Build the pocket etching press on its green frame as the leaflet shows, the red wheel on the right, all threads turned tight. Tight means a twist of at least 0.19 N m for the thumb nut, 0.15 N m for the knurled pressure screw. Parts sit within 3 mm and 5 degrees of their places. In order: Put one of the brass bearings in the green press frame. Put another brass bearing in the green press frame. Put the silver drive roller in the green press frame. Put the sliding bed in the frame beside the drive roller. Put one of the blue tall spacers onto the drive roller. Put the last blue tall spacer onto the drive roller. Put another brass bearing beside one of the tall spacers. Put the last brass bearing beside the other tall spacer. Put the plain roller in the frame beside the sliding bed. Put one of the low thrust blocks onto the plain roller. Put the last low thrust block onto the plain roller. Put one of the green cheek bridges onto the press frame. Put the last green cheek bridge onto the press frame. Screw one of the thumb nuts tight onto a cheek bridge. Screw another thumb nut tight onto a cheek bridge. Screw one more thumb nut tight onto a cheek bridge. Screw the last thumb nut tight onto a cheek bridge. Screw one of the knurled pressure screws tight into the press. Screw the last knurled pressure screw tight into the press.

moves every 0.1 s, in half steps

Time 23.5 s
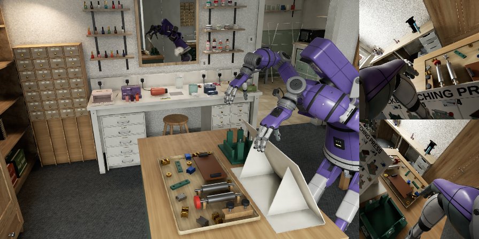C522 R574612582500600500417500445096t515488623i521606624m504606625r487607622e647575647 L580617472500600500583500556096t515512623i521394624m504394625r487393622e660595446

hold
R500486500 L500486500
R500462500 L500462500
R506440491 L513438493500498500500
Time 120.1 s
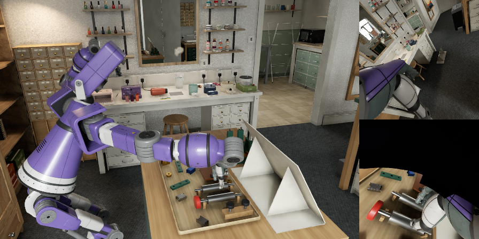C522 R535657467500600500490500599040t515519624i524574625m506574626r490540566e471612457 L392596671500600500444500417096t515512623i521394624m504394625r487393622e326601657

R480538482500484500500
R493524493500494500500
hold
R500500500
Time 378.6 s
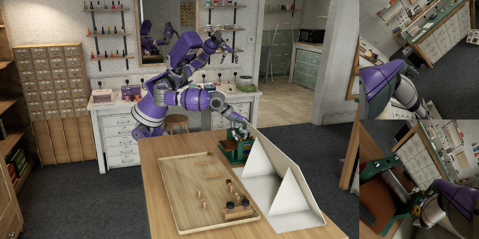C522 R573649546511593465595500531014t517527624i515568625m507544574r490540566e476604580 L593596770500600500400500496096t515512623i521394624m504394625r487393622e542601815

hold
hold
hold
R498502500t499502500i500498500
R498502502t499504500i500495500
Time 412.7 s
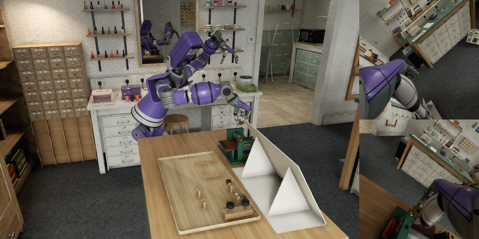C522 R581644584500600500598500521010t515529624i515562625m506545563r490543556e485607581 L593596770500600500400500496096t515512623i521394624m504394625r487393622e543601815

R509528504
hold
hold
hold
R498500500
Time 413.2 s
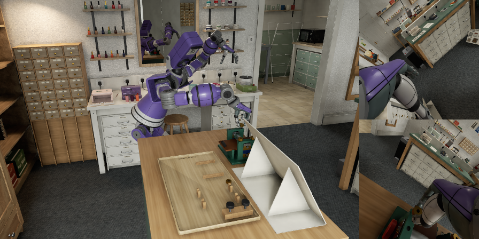C522 R582647585500600500598500521010t515529624i515562625m506545563r490543556e485608581 L593596770500600500400500496096t515512623i521394624m504394625r487393622e543601815

hold
R498502500
R498504500
R500506500
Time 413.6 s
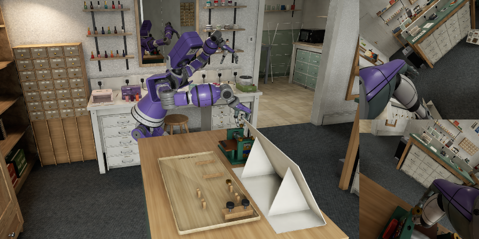C522 R581647585500600500598500521010t515529624i515562625m506545563r490543556e485608581 L593596770500600500400500496096t515512623i521394624m504394625r487393622e543601815

R500506500
R500506500
hold
hold
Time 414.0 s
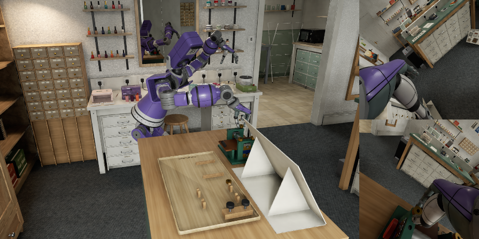C522 R582648585500600500598500521009t515529624i515562625m506545563r490543556e485609581 L593596770500600500400500496096t515512623i521394624m504394625r487393622e543601815

R500502500500524502500t501516495i502485495
R500502500500548502500t503529489i505472488m500500502r500500501
R500500500500556500500t506542479i509461477m500500501e488490500
R500500500500550500500t507542478i509460476
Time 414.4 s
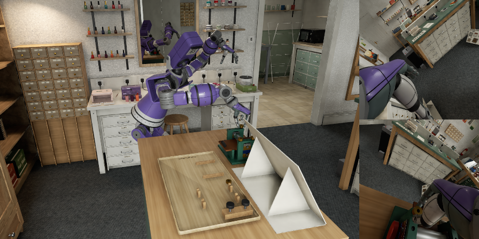C522 R581648585500600500600500494008t514530624i516562625m506545564r490543557e483608581 L593596770500600500400500496096t515512623i521394624m504394625r487393622e543601815

R500496500500532500500i508459476m500500499r500500499
R500492500500512500500t508542478
hold
hold
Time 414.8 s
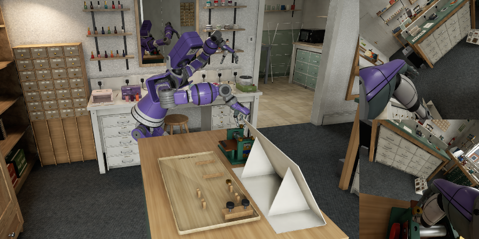C522 R581648585500600500598500479008t514531624i516562625m506545563r490543556e483607581 L593596770500600500400500496096t515512623i521394624m504394625r487393622e543601815

hold
R500496500t504523492i504477491
R500500500t500501500i500499500
R498500500t500499500i499501500
R499502504t500499500i498502500
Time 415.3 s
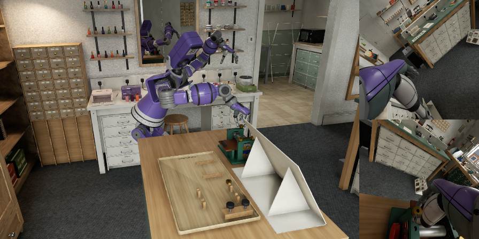C522 R581648585500600500598500479011t514529625i517564626m506545563r490543556e483607581 L593596770500600500400500496096t515512623i521394624m504394625r487393622e543601815

R501504514t500499499i499501499
R501504526t500498499i499502499
R484500530t501495500i499505500m500499504r500499504
R468500523t501497500i499504500m500500506r500499505
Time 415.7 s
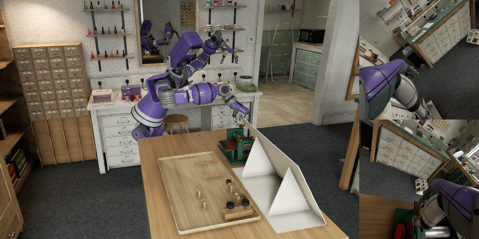C522 R580648589500600500598500479015t514526624i515567625m506544564r490542557e483607581 L593596770500600500400500496096t515512623i521394624m504394625r487393622e543601815

R478500492i500501500m500500506r500499506
R496500462m500498504r500499505
R497502445m500499504r500499505
R490502441t500500501m500500504
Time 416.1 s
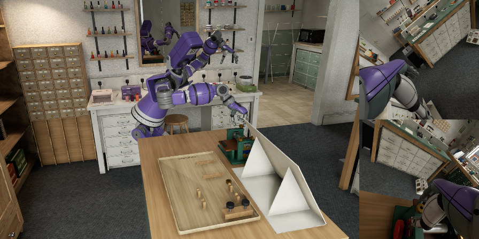C522 R578648585500600500598500480019t515525624i516575626m506543571r490541564e480608580 L594597771500600500400500495096t515512623i521394624m504394625r487393622e543601815

R518502456i498492499e519492504
R555500479e557484509
R547500513i500499500
R514502540
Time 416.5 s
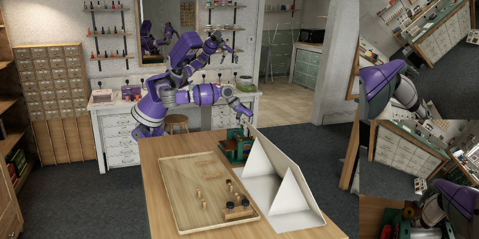C522 R585649580499600501598501479016t513524625i515568625m507543574r490540566e486606581 L593596770500600500400500496096t515512623i521394624m504394625r487393622e543601815

R504500550
R507498554t508502500
R479500545t511507500
R446500523t507508499
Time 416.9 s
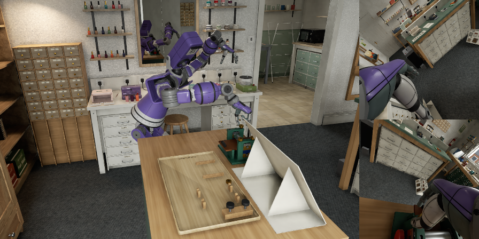C522 R583648590500600500598500480017t516524625i515568625m507543574r490540566e486606581 L593596770500600500400500496096t515512623i521394624m504394625r487393622e543601815

R454500487t501502500
R485500458t498500500
R496502448
R490502441t498499500
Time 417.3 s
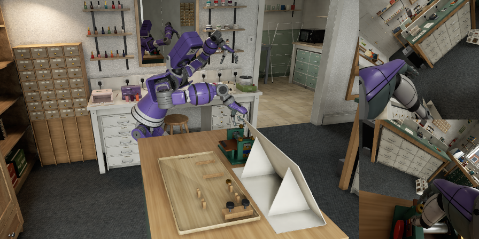C522 R578648585500600500598500480018t516526625i516575626m507543574r490540566e480608580 L593597771500600500400500495096t515512623i521394624m504394625r487393622e543601815

R517504454e521492504
R554500477i500495499
R546498513i500499500
R514502540
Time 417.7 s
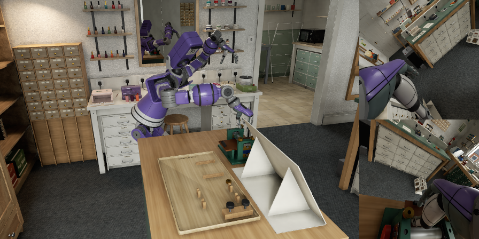C522 R585649580499600501598501479016t514525625i515568625m507543574r490540566e486606581 L593596770500600500400500496096t515512623i521394624m504394625r487393622e543601815

R504498550
R507498554t508501500
R481500547t511506500
R447500523t507507499
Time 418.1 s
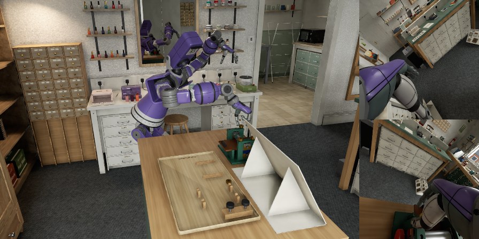C522 R583649590500600500598500480017t516524625i515568626m507543574r490540566e485607581 L593596770500600500400500496096t515512623i521394624m504394625r487393622e543601815

R454498487t501502500
R483498458t498500500
R496502448
R492504440e488498500
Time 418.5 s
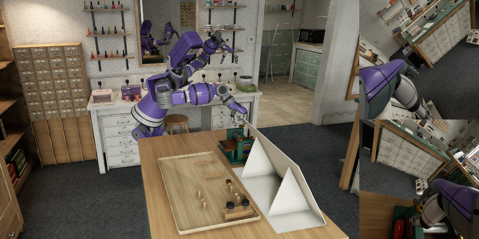C522 R578648585500600500598500480019t516526624i516575627m507543574r490540566e480608580 L593597771500600500400500495096t515512623i521394624m504394625r487393622e543601815

R519504453i498492498e521488504
R554498477i499494499e555490507
R546500513i500499500e544494507
R514502540
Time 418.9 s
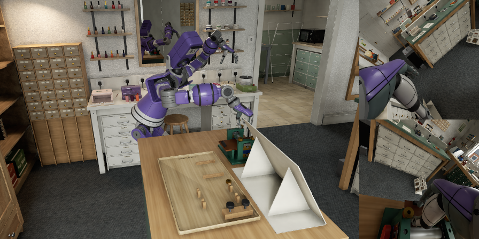C522 R585649580499600501598501479015t514525624i515567625m507543574r490540566e486606581 L593596770500600500400500496096t515512623i521394624m504394625r487393622e543601815

R504500550t501500500
R507498554t507501501
R481500547t510505500
R448500525t507507499
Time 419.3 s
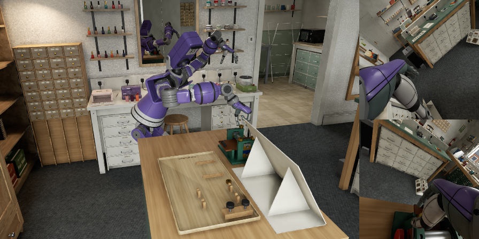C522 R583648590500600500598500480017t515524625i515568625m507543574r490540566e485606581 L593596770500600500400500496096t515512623i521394624m504394625r487393622e543601815

R456500486t501502500
R485500458t499500500
R496502448t498499500i499500500
R490502441i498498499
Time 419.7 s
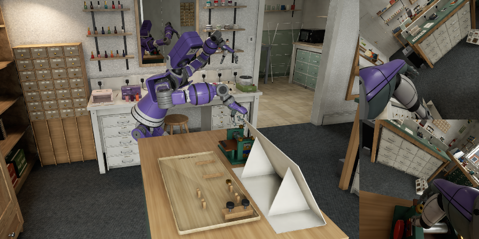C522 R579648587500600500598500481018t516526624i517573626m507543574r490540566e480608580 L593596771500600500400500495096t515512623i521394624m504394625r487393622e543601815

R517502454i499492499e521492504
R555500479i500495499e557484509
R548500515i500499500
R514502540
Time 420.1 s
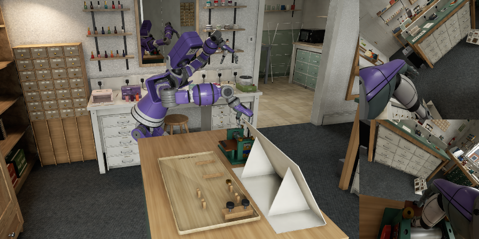C522 R585649580499600500598501479016t513525624i515567625m507543574r490540566e486606581 L593596770500600500400500496096t515512623i521394624m504394625r487393622e543601815

R504500550i500501500
R510498551
R499500537t510506500
R480500514t507509499
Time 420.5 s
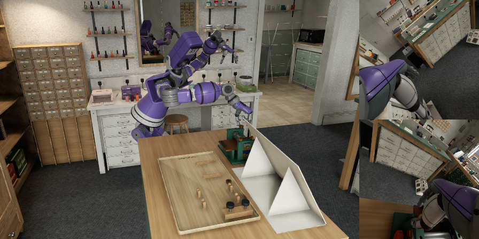C522 R585649589500600500598500480018t515523624i515568625m507543574r490540566e487606581 L593596770500600500400500496096t515512623i521394624m504394625r487393622e543601815

R477500498t501503500
Rt498500500
hold
hold
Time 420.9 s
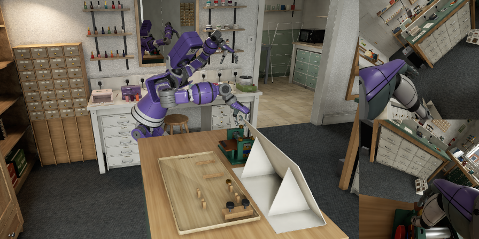C522 R582648589500600500598500479015t515526624i515568625m507543574r490540566e484606581 L593596770500600500400500496096t515512623i521394624m504394625r487393622e543601815

hold
hold
R479500508
R464500511
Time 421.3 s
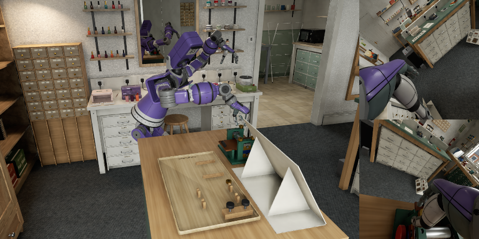C522 R581649590500600500598500479016t515526624i515568625m507543574r490540566e483606581 L593596770500600500400500496096t515512623i521394624m504394625r487393622e543601815

R475498489
R496500462
R498502447
R492502438
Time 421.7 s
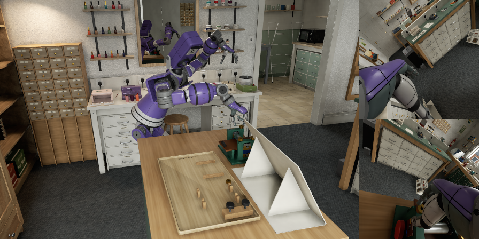C522 R578648586500600500598500481019t515526624i517575626m507543574r490540566e480608580 L593597771500600500400500495096t515512623i521394624m504394625r487393622e543601815

R518504449e521492504
R554500477i500494499
R548498515i500498500
R515502542
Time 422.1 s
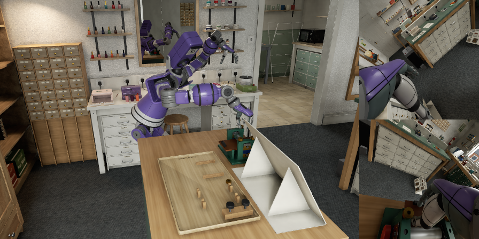C522 R585649580499600501598501479016t513525624i515568625m507543574r490540566e486606581 L593596770500600500400500496096t515512623i521394624m504394625r487393622e543601815

R504498550
R507498554t508501501
R480500545t511506500
R448500525t507508499
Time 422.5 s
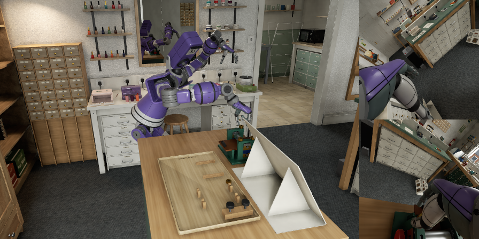C522 R583649590500600500598500480017t515524625i515568625m507543574r490540566e485606581 L593596770500600500400500496096t515512623i521394624m504394625r487393622e543601815

R454500487t501502500
R485500458t498500500
R496502448i499500500
R492502440t498499500i498497499e488498500
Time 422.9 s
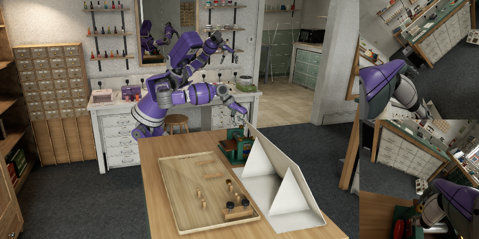C522 R578648585500600500598500480018t516526624i516575626m507543574r490540566e480608580 L593597771500600500400500495096t515512623i521394624m504394625r487393622e543601815

R519502453e517492503
R554498477i500495499e557488509
R546500515i500499500
R515502542
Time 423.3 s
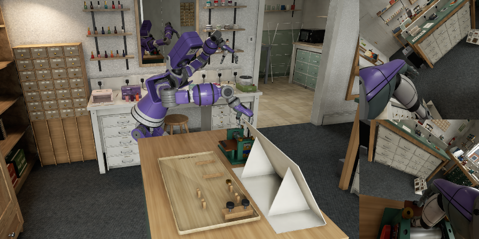C522 R585649580499600501598501479016t514525624i515568625m507543574r490540566e486606581 L593597770500600500400500496096t515512623i521394624m504394625r487393622e543601815

R504498550
R505498554t508501500
R479500545t511506500
R447500523t508508499
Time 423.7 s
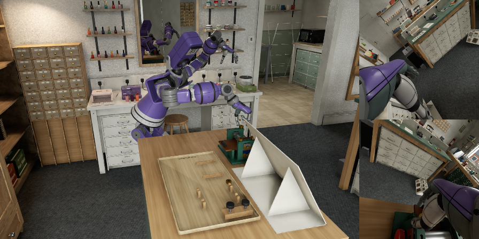C522 R583649590500600500598500480017t515524624i515568625m507543574r490540566e485606581 L593596770500600500400500496096t515512623i521394624m504394625r487393622e543601815

R454500487t501502500
R486500460t498500500
R496502448i499500500
R492502440i499497499
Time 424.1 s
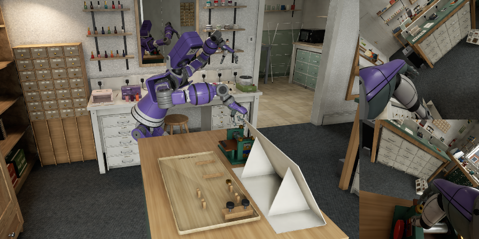C522 R578648585500600500598500480019t516526624i516575626m507543574r490540566e480607580 L593597771500600500400500495096t515512623i521394624m504394625r487393622e543601815

R517502454i499492499e519488504
R555500479
R546500515i500499500
R512502540
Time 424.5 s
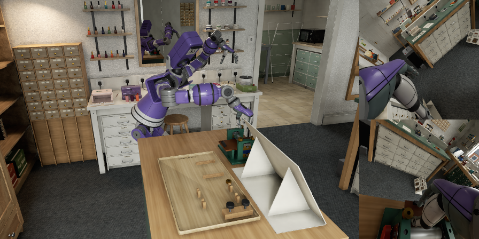C522 R585649580499600500598501479015t514525624i515568625m507543574r490540566e486605581 L593596770500600500400500496096t515512623i521394624m504394625r487393622e543601815

R504498550i500501500
R507498554t507501501
R481498547t510505500
R448500525t508508500
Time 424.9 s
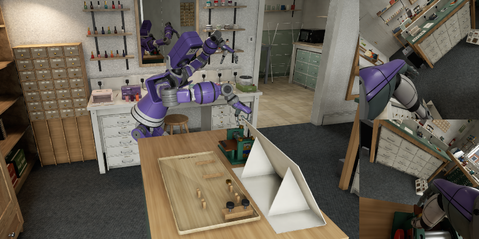C522 R583648590500600500598500480017t515524625i515569625m507543574r490540566e485605581 L593596770500600500400500496096t515512623i521394624m504394625r487393622e543601815

R454500487t501502500
R485500458t498500500
R496502448
R490502443
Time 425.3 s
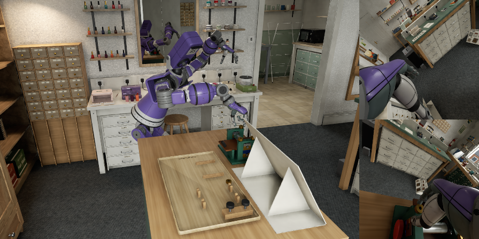C522 R579648587500600500598500480018t516526625i517574626m507543574r490540566e480607580 L593596771500600500400500495096t515512623i521394624m504394625r487393622e543601815

R518502456i499492499
R555500479e555488509
R546500515i500499500e542486508
R516500540e513490504
